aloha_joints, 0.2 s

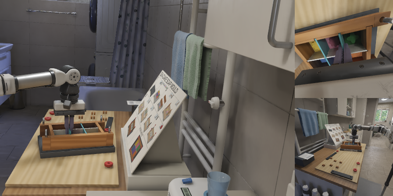R joints 83 93 -84 115 -85 94 -71, 644 -189 84, 0 0 -100, -97 -24 0, 3. Torso joints 617. Camera 760 -1424 552, 14 96 -25, 99 -13 7
[1.440, 1.621, -1.469, 1.999, -1.480, 1.640, -1.247, 0.03, 0.617]

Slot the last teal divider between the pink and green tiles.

[1.442, 1.609, -1.488, 2.004, -1.500, 1.626, -1.246, 0.00, 0.617]
